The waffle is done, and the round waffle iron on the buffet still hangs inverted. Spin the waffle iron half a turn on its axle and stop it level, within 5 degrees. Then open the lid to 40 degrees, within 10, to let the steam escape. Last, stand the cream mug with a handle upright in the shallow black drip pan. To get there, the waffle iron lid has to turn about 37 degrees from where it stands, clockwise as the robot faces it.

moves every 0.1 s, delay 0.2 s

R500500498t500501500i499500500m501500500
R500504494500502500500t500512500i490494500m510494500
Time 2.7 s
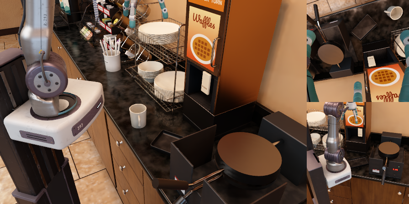C533 R493543424500600500529500596119t500431623i559534623m441534623e440502405

R501509488500506500500
R503515480500511499500t500504501i495497502m505497502
R504521474501515499500t500513502i482490502m518490502
R504524470500517499500t500499499i498499499m502499499
R504525469500517499500t500499499i502501498m498501498
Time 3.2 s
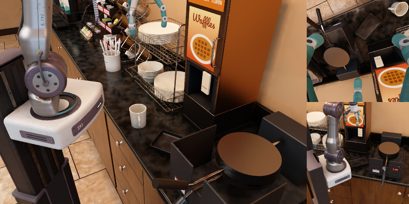C533 R494548418501600500540500591104t500441624i551529625m449529625e439501404

R504526468500518499500t500496499i503502499m497502499
R505527468500519499500t500513500i484491499m516491499
R505527467500519498500t500502500i500500499m500500499
R505527466500518498500t500498499i505503499m495503499
R505527466500518499500
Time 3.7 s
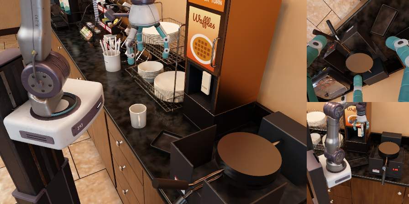C533 R496563401502600500569499573081t500450624i539523624m461523624e437501401

R505527465500518499500
R505528464500519498500
R505530464500519498500
R505531463500518499500
R506532461500518499500
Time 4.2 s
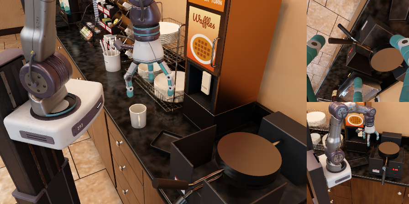C533 R499578383504600499589497545098t500444623i548528624m452528624e442502397

R506535462500518498500
R505538463500518498500
R504541467499516498500
R503544472499514497500
R502541480499511498500
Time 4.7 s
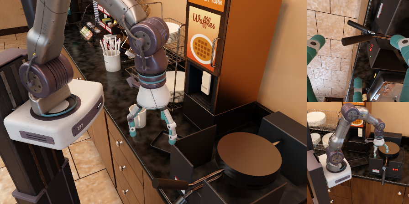C533 R502598364505600497599495512098t500444623i548528623m452528623e455507388

R501535488500508498500
R500524495500505499500
hold
R499501499
hold
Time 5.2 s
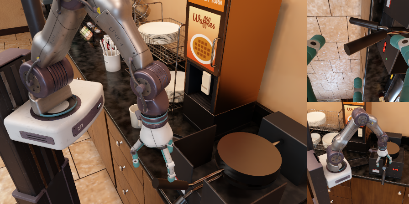C533 R503616357507600496600493497098t500444623i548528623m452528623e466515379

hold
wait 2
R499500498
hold
R499499499
hold
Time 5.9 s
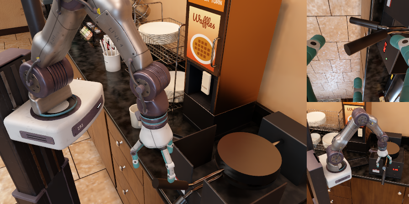C533 R503616357507600496600493497098t500444623i548528623m452528623e466515378

hold
R499512499
R499524500
R500528500
R499526502
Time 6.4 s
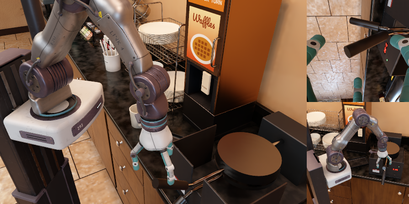C533 R503619357507600496600493497098t500444623i548528623m452528623e467516378

R496521506
R493514510500500499500
R491506513
R491500515
R490499516
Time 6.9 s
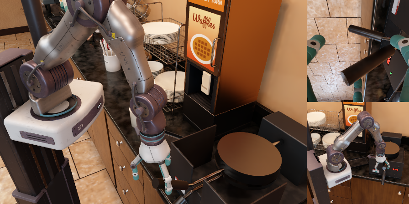C533 R501631360507600496600492497098t500444623i548528623m452528623e473522375

R489500518
R486502522m509495502
R484505525501500500500m516491504
R483508526m524486507
R483513526m531482509
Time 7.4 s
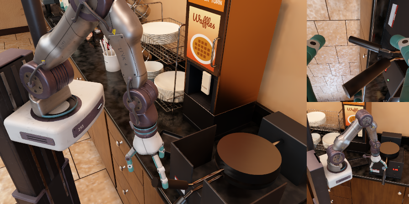C533 R497632368509600496600491497114t500444623i548528623m432539616e473520379

R486519524m535480509
R490522520m535480507
R492525516m531482504
R494527513m528484502
R496527510501500501500
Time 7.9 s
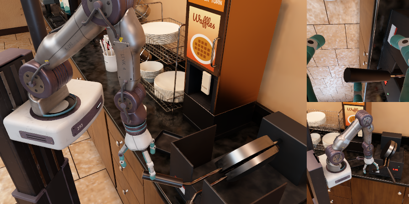C533 R491639379510599497599490497101t500444623i548528623m448530622e479524383

R498527506
R500526501m492505501
R502526495m483510501
R504526490500500500500m477513500
R507524486m475514498
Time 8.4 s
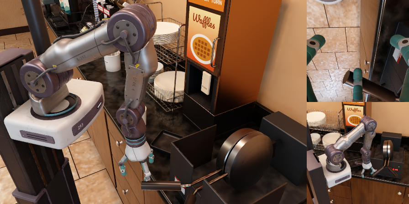C533 R489654382508600497600491497082t500444623i548528623m473516624e489538382

R509521482m475515496
R510518480m474515495
R510514480500501500500m475515494
R510510480m476514493
R509506482m478513493
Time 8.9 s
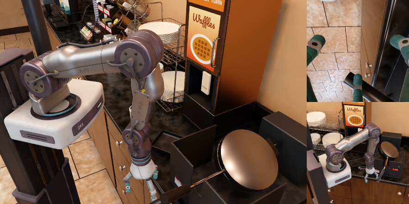C533 R493666375508600497600492497093t500444623i548528623m458524624e493551376

R508503485m479512492
R504501490
R504501493500500499500m484509494
hold
hold
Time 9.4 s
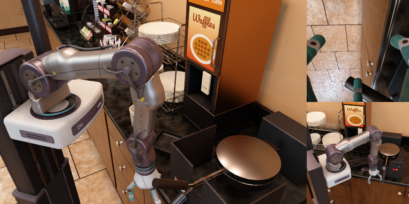C533 R495668370508600496600492497099t500444623i548528623m451528623e492554371

R498498505501498500500t500506500i496497500m496502498
R493491514500496500500t500512500i490494500m507496500
R491475514500496499500
R492460509499498497500t500508500i492495500m513493501
R493453505499500497500i496498500m509495500
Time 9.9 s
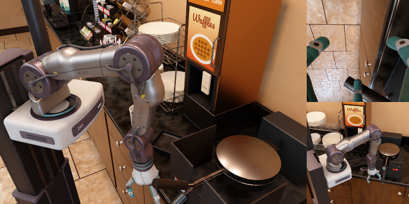C533 R494665373509600496600491501088t500452623i542524623m452528623e492552373

R495450501499501497500i497498500m504498500
R496449498499501497500t500497500i499499500
R496450496499501497500t500502500i488493498m511493499
R498451492499503496500t500501500i499500500m502499500
R501454485498505495500t500510499i490494498m511493499
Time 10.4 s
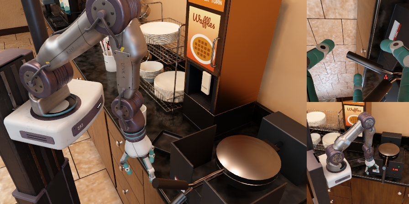C533 R492639375515599494599485501073t500456623i536521623m462522623e481528379

R506466473497508493500t500501500i505503501m497502501
R512480461496511492500i505503500m497502500
R517495458496510492500
R519506463496508492500i503502500
R518515476496504493500
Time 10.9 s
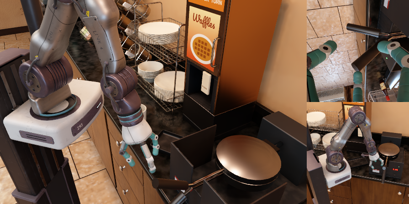C533 R496621362525596485596473489066t500459623i534520623m466520623e463513381

R516519489496499495500
R513518497497498496500
R509514500498498497500
R505508501
R501502500
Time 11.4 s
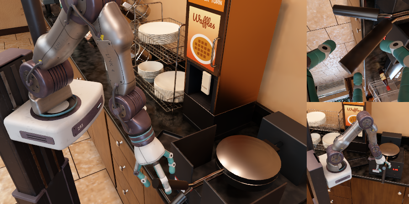C533 R505629354534592479592463488069t500459623i536521623m465520623e471521374

hold
hold
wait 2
Rt500518500i487493501m512493501
Rt500519500i488493501m511493501
Rt500517499i488493500m512493500
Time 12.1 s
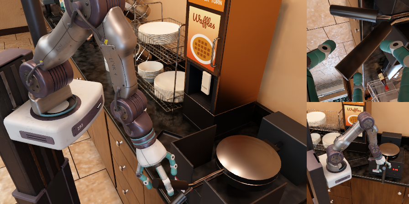C533 R506631354535591479592462489069t500459623i536521623m465520623e473523374

Ri490494499m510494499
Rt500503500
Rt500503500
Rt500504500i493496499
Rt500505499i490494497
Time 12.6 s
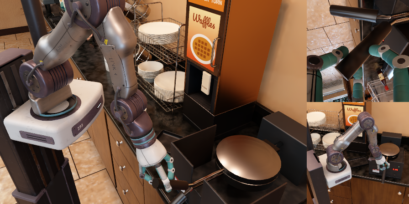C533 R506631354535591479592462489034t500478623i522513624m480512623e473523374

Rt500506498i488493496
Ri486492495
Rt500506497i485492494
hold
R499500496
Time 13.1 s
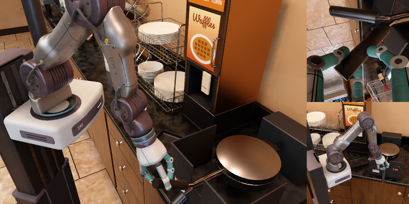C533 R506630355535591479592462489029t500479624i519511624m481511623e473523374

R499494496500499500500
R500486496499497501500
R502478497499496501500t500501500i506504502
R505470499499495501500t500503499i515508504
R508464500498493501500t500508498i512507504
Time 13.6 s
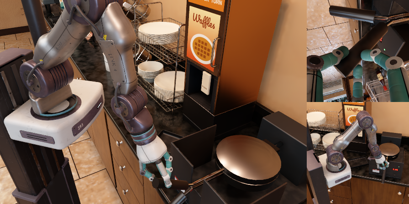C533 R506628355535592480592463491023t500477624i509505620m481511623e471521375

R510462502498491501500t500509497i504502501
R511462504498491502500t500502500i499499500
R511461506498491502500t500498500
R513462508498490501500t500496501
R514463509498490501500
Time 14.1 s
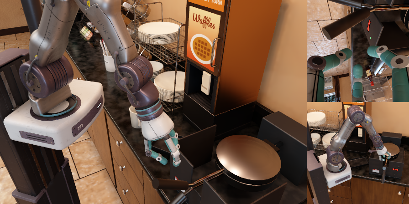C533 R511609357535592481594465504027t500483622i519511624m482511623e460510383

R516464509498490502500
R518465509498489502500
R520466510498489501500
R521466511498490501500
R522467512498489501500
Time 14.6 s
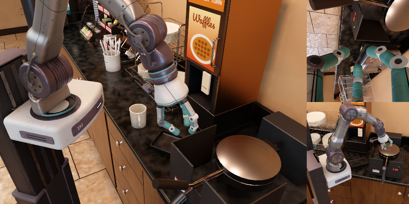C533 R519589362535592485592469524029t500480623i518511623m482511623e453506390

R522470512498489501500
R521474511498490501500
R519478510499492500500
R515483508499494500500
R511488506499495500500
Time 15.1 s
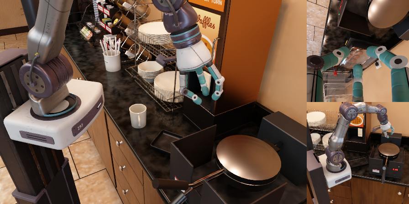C533 R531572368535593488586472543029t500480623i518511623m482511623e457507392

R505493503
R501498501
hold
hold
Rt500506500i509505499m506497500
